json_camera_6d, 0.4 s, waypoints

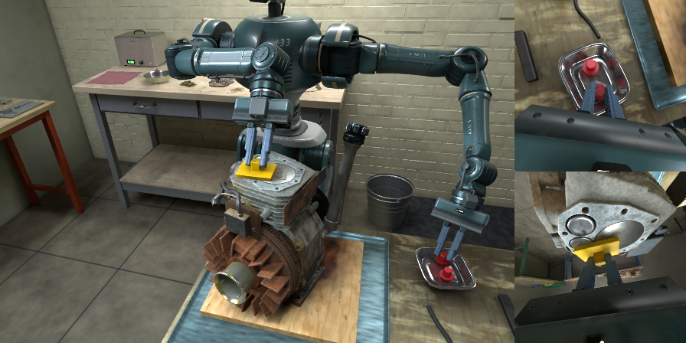R -2 -22 720, -15 98 -15, 96 10 -27, 19. L 448 195 880, -35 94 6, -74 -31 59, 17. Base. Camera 697, -5 -85 -52
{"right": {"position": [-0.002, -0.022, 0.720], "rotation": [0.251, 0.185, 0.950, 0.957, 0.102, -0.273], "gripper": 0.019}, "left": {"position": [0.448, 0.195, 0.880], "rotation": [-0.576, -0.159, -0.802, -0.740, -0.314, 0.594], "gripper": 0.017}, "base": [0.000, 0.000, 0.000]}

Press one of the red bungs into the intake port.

{"right": {"position": [-0.002, -0.025, 0.718], "rotation": [0.251, 0.184, 0.950, 0.957, 0.102, -0.273], "gripper": 0.001}, "left": {"position": [0.448, 0.191, 0.877], "rotation": [-0.576, -0.159, -0.802, -0.740, -0.315, 0.594], "gripper": 0.000}, "base": [0.000, 0.000, 0.000]}
